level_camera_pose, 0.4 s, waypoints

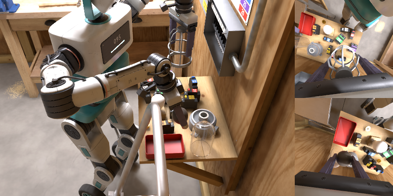R 109 740 686, 32 94 7, -23 0 97, 58. L 130 650 1001, 0 100 0, -50 0 86, 106. Base. Camera 902, -1 69 73, 100 2 0
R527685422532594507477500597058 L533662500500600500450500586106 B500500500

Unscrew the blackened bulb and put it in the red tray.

R518694415542591502496500600048 L533662500500600500450500586094
